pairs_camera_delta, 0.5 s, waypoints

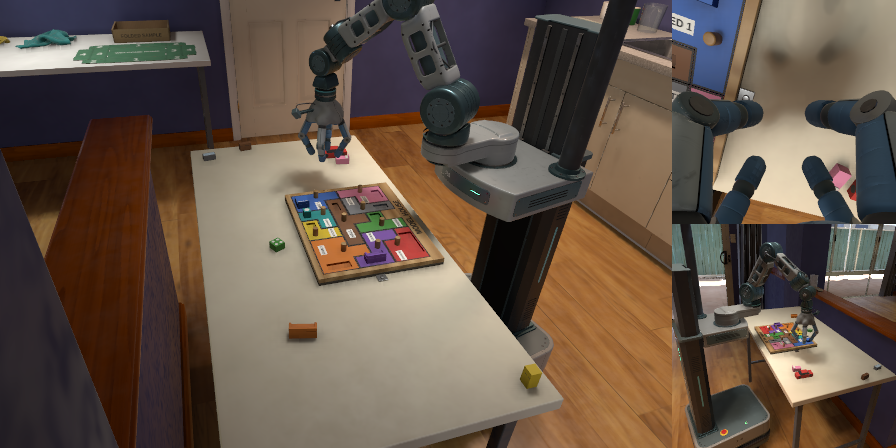R -34 -217 1425, -3 83 55, 16 -54 83, 56, tips 0 -38 158, 38 0 157, 0 38 157, -38 0 158. Base. Camera 729, 3 -83 -56

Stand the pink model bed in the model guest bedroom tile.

position x=+33 y=-47 z=+75 rotation rx=+1.2 ry=-32.1 rz=-21.2 grip=+1 thumb thumb_x=+0 thumb_y=+0 thumb_z=+0 index index_x=+0 index_y=+0 index_z=+0 middle middle_x=+0 middle_y=+0 middle_z=+0 ring ring_x=+0 ring_y=+0 ring_z=+0 | base forward=+0 left=+0 turn_left=+0.0
